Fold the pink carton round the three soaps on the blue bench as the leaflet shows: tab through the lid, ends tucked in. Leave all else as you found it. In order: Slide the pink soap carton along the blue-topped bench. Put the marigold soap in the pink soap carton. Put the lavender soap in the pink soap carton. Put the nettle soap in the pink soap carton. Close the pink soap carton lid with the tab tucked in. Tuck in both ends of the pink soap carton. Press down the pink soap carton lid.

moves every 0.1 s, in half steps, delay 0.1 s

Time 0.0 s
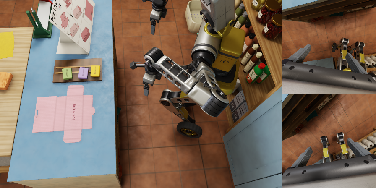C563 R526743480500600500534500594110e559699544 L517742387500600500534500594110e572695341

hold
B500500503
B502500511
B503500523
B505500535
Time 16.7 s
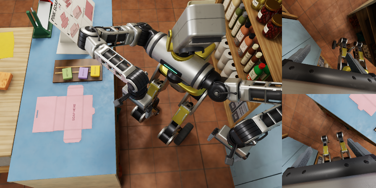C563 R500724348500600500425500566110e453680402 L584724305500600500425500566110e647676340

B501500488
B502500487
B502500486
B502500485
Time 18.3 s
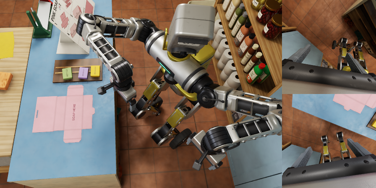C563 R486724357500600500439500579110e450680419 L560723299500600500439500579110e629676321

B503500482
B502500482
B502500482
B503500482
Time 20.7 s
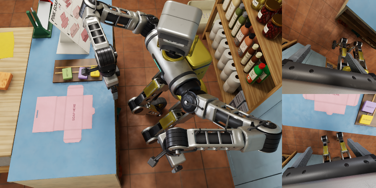C563 R472724372500600500459500591110e450680440 L530724298500600500459500591110e601676304

hold
B501500494
B503500481
L497500500 B506500463
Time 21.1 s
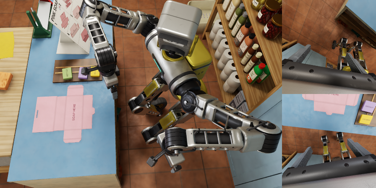C563 R471724373500600500460500592110e451680441 L529723298500600500460500592110e600676303

L496500501 B507500451
B507499450
B506499460
B503500478
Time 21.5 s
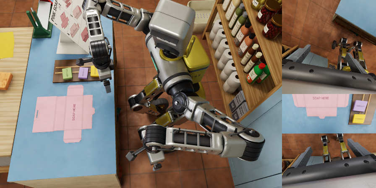C563 R465724382500600500472500596110e453680453 L512724301500600500472500596110e584676296

L502500499
hold
hold
L500500500
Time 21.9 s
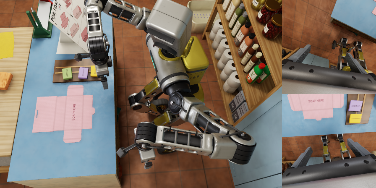C563 R463724385500600500476500597110e454680456 L507723302500600500476500597110e579676295

hold
hold
hold
hold
L499500498501498502500
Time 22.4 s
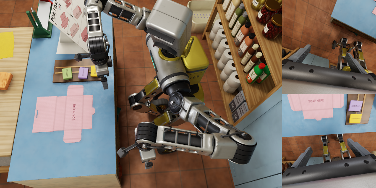C563 R463724385500600500476500597110e454680456 L508723302500600500476500597110e579676295

L496502495504494502500
L493504490506490505500e501520487
L488508487509484506500e499530478
L483512483513480508500e497538475
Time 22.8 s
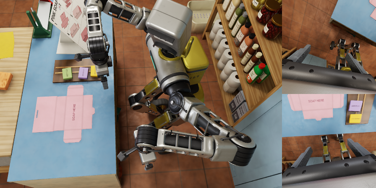C563 R463724385500600500476500597110e454680456 L506724301497600503471496595110e579678294

L478516479514476509500e496544474
L475520479517472510500e493554470
L469524478520470508500e485560466
L462530478523468505500e477566465
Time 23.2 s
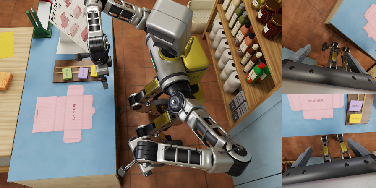C563 R463724385500600500476500597110e454680456 L501728296489598514453482587110e578688288

L456536480527466503500e470572465
L448540486527464500500e461574466
L440544492528466497500e448574469
L433550499527468493500e439570473
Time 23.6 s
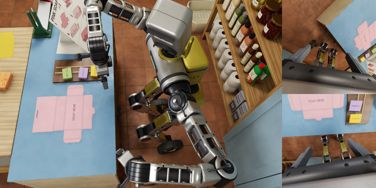C563 R463724385500600500476500597110e454680456 L491736293482594530434466567110e571703281

L425552509525468490500e428566478
L419552521524470485500e417562484
L415550532519472482500e409550489
L409548541514476478500e403540498
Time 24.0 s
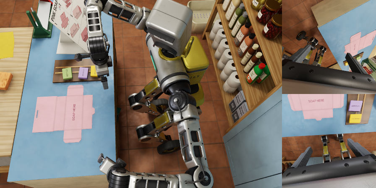C563 R463724385500600500476500597110e454680456 L475747296483588544418463543110e556718276

L409542551508478477500e391532507
L412538559504478475500e394518514
L414532562498480477500e393508523
L418524564492482479500e398498529
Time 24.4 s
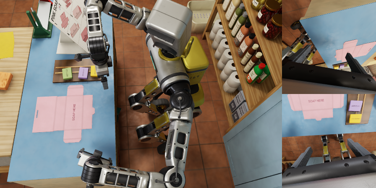C563 R463724385500600500476500597110e454680456 L456756307492589546406478526110e533724277

L423520565486482481500e402492536
L430514563480482482500e409484541
L436508558477482485500e412472546
L443500551475482489500e425470547
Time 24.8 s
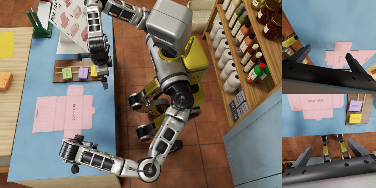C563 R463724385500600500476500597110e454680456 L440760321501594535401495515110e511723285

L448496545475484493500e437466546
L455494540475484496500e443468544
Re500500500 L460492534474486499500e453468544
L467490529478488501500e462470540
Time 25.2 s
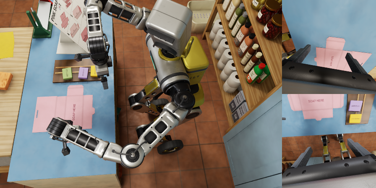C563 R463724385500600500476500597110e454680456 L429759330503599517400502503110e496716296

L471488521481488501500e473472534
L477490516484490502500e475480530
L484492512487492502500e482486523
L490494507492496503500e488486514
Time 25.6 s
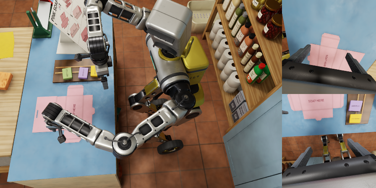C563 R463724385500600500476500597110e454680456 L423756335501600503400501495110e489710304

L495498504496498501500
hold
L500500500
hold
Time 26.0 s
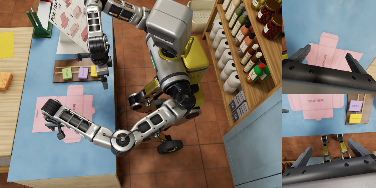C563 R463724385500600500476500597110e454680456 L422756335501600500400501493110e487708306

hold
R483520532503504500478 L500510500
R468540562504508502500 L500522500
R460550575503510500500 L500528500
R463552571503510500500 L500528500
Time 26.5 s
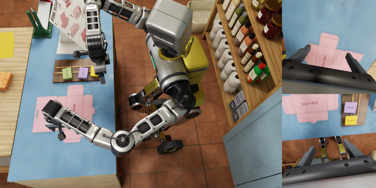C563 R459729394499600501479499598088e453683462 L422759336500600500400501493110e487709306

R465556567506508501500 L502528499
R466560566506508501500 L500528500500500503500
R467562563506510501500e505530555 L500526500
R467566561504510502500 L500526500500500500500
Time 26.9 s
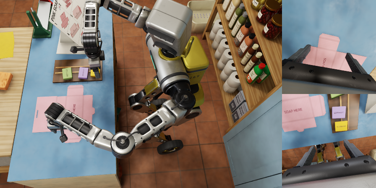C563 R451742408499600504486496599088e452691476 L422765335499600500400499493110e488712305

R469570557504508502500 L500526500
R473572554506508501500 L500526500
R475576550506510501500 L500528500
R478574545506510501500 L500526500
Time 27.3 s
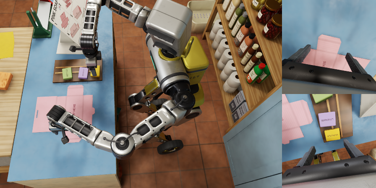C563 R445757420499600508493492599088e453698487 L422771335500600500400500493110e488715305

R487546527 L500516500
R496516508
hold
hold
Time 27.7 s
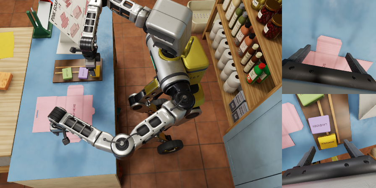C563 R443766425499600510496490599088e454704491 L422773335500600500400500493110e488717305

R500528497503500500500 L500522500
R502554496504500499500e490512483 L502544499e502514499
R500554497e492518489 L502544499
R501536502e496514495 L502526499
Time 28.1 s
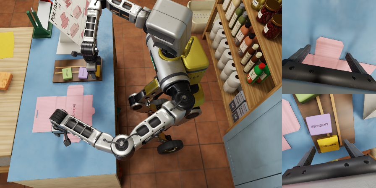C563 R443773425499599512496488599088e453705489 L423779335500600500400500493110e488719305

R501520502e499506498 L501512502
R500506500e500502500 L500506500
hold
R498500501500500500470 L500506500500500500472
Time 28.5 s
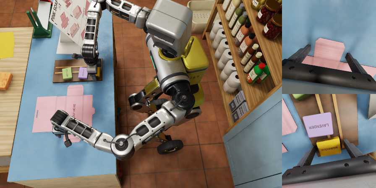C563 R443776425499599512496488599088e453707488 L423781335500600500400500493110e488720305

R500500500
hold
R500500500
R500498500
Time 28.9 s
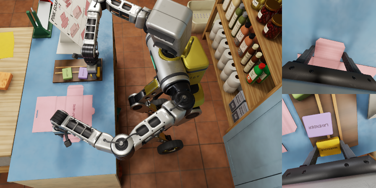C563 R443776425499599512496488599064e453707488 L423781335500600500400500493085e488720305

R500488500500500500492 L502506499500500500496
R499474498
R499450498
R498436501
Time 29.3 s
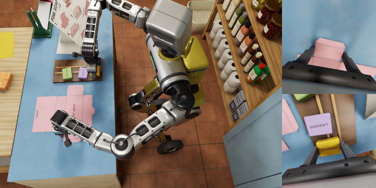C563 R443773425499599512496488599063e453706489 L423781335500600500400500493085e488720305

R500454500
hold
hold
hold
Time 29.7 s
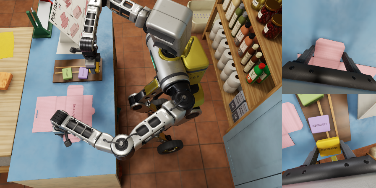C563 R443765425499599512496488599063e454703489 L423781335500600500400500493085e488720305

R500500500
hold
L513504501
L534500503
L564498503
L587498504
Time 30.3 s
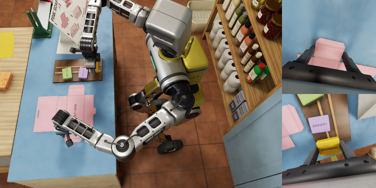C563 R443765425499599512496488599063e454703489 L426781335500600500400500493085e490720302

L600498505
L603498507e561496448
L592498505e552492460
L572500505
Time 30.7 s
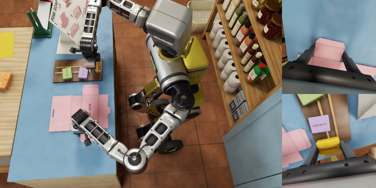C563 R443765425499599512496488599063e454702489 L446781336499600500400499493085e502720291

L544500503
L520498500500498500500
L504498499500498500519
hold
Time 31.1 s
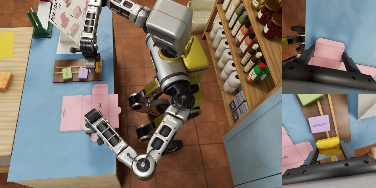C563 R443765425499599512496488599063e454702489 L457781337500600500400500492085e508719287

L498500501
hold
R504500485500516500500 L500488500
R510498459497544500500 L500466500
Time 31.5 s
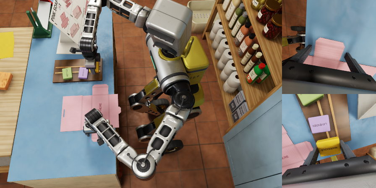C563 R443765425499599512496488599063e454702489 L456781337500600500400500492104e508719287

R513498439496562501500 L480450502
R513498432494566502500 L445448505500500503500
R514502431494568502500e485494444 L414456510501500504460
R514502431494568502500e488490449 L402468514500500503460
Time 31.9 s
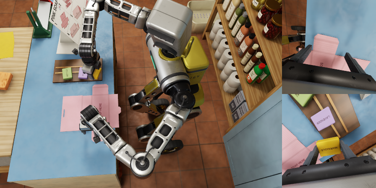C563 R445764414503600509535491593063e450702480 L451772337499600500400499492104e505716289

R514504433495568504500 L396478513500500503460
R512504435496568505500 L393484513499500506460e437490563
R514506433496568505500 L393490513499500506460e440486570
R513508432496568505500 L393494513499502506469
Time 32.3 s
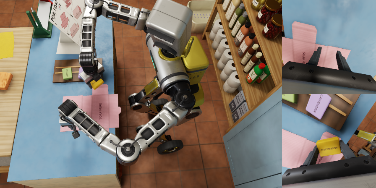C563 R448765399504600504576495565063e448700468 L429766340497600500400497492031e491714301

R510510439496564505500 L399498514499502506500
R509506447496556505500 L412500511499500506500
R509508454498550504500 L423504509
R505506467500536503500 L445506505
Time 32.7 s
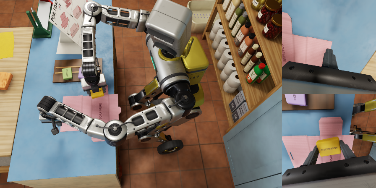C563 R450767386501600501597499523063e447700456 L408765343494600500400494493000e479713319

R502502486498516501500 L475504503
L494502499498500504500
L499500498
R500500500
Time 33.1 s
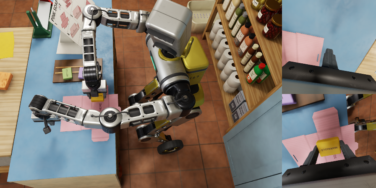C563 R451768382500600500600500507063e447700453 L401766344493600500401493493000e476713329

hold
R500520500
R500550500
R498558501e496524491
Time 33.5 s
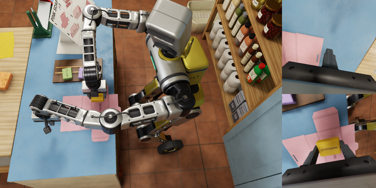C563 R451769382500600500600500508063e447701452 L401766344492600499401492493000e476713328

R500542500500498500515
R500522500 L500500500
R501510502500500500500
hold
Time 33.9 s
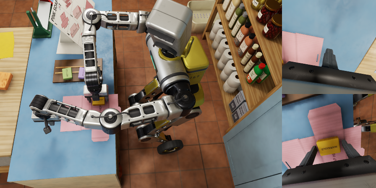C563 R451779382500600500600500508078e446705451 L401766344492600499401492493000e476713328

R500500500
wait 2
R500494500
R498470501
R496446505500494500510
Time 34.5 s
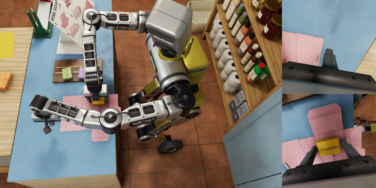C563 R451779382500600500600500508078e446705451 L401766344492600499401492493000e476713328

R486438525500468497500
R472444547502438496500
R460462564504424495500
R454480573505422494500
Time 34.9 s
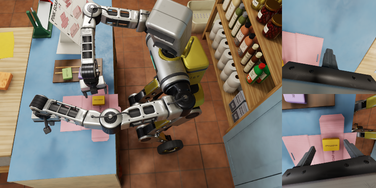C563 R448767387501600501595499531088e447700458 L401766344492600499401492493000e476713328

R450494578505422494500
R448498579505422496500
R448500579505422496500
R449502576506420498500e511502549
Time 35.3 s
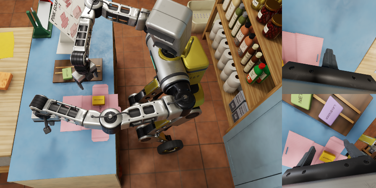C563 R438764403503600505563494578088e448702471 L401766344492600499401492493000e476713328

R447506577507420500500e512500543
R451508572507426500500
R469506547504454499500
hold
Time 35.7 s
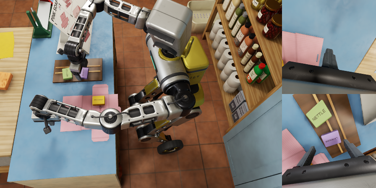C563 R427765420499599511510489599088e450703482 L401766344492600499401492493000e476713328

hold
hold
R506528498
R509556496500504500500
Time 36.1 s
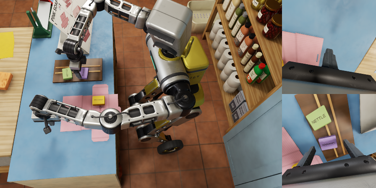C563 R425765422499599511503489599088e451703483 L401766344492600499401492493000e476713328

R508556497
R503538500
R501518502
R500506503
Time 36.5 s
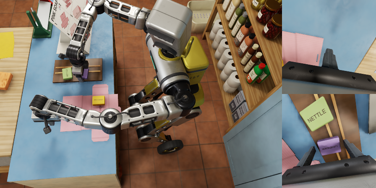C563 R427776421499599512505489599088e450708482 L401766344492600499401492493000e476713328

hold
R500500500500500500470
hold
hold
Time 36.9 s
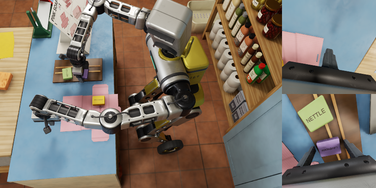C563 R427776422499599511505489599080e450708482 L401766344492600499401492493000e476713328

hold
R500494500
R500482500500500500492
R500462500
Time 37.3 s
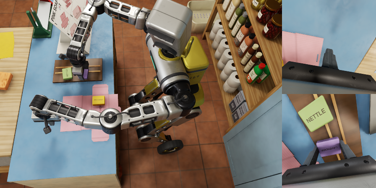C563 R427776422499599512505489599063e450708482 L401766344492600499401492493000e476713328

R500440500
R500442500
R500470500
R500492500
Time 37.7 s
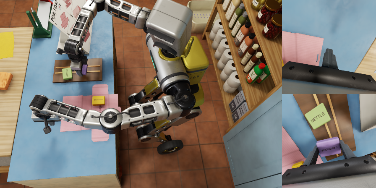C563 R427765422499599511505489599063e451704483 L401766344492600499401492493000e476713328

hold
hold
R520498456498532501500e491490467
R543498412496564501500
R552496394496576501500
